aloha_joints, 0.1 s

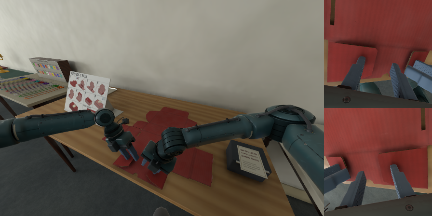R joints 88 23 -100 119 68 -61 126, 365 46 815, 18 38 -91, -37 -83 -42, 45. L joints 88 49 -99 107 107 -67 28, 407 129 815, -16 -38 -91, -37 -83 41, 45. Torso joints 293. Base. Camera 119 -1 1242, 85 0 -53, -1 -100 0
[1.534, 0.850, -1.728, 1.860, 1.870, -1.172, 0.493, 0.41, 1.529, 0.393, -1.751, 2.072, 1.183, -1.059, 2.196, 0.41, 0.293, 0.000, 0.000, 0.000]

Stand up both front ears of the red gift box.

[1.566, 0.857, -1.721, 1.875, 1.861, -1.203, 0.515, 0.41, 1.563, 0.389, -1.730, 2.072, 1.257, -1.104, 2.177, 0.41, 0.293, 0.000, 0.000, 0.000]
